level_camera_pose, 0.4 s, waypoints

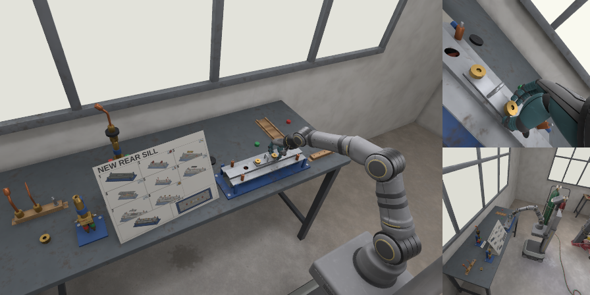R 302 868 917, 0 100 0, -50 0 87, 32, tips 13 17 104, 20 62 105, 5 61 105. Base. Camera 960, 4 67 74, 100 -7 0
R576717479500600500450500587032t500500500i500500500m500500500 B500500500

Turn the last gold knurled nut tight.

R574716478500600500414500550032
